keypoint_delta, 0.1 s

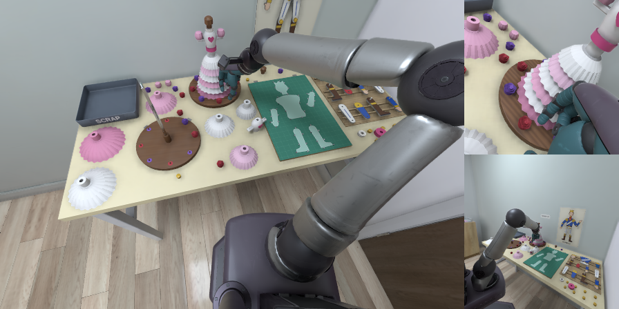R -20 466 539, -14 99 -9, -53 0 85, 22, tips 15 21 124, 16 72 126, 6 44 74, -10 40 65, -22 39 59. Base. Camera 547, 0 86 52, 100 0 0

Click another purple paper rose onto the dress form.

R552504546500500505507500499t500499500i500500500m500500500r500500501l501500501 B500500500
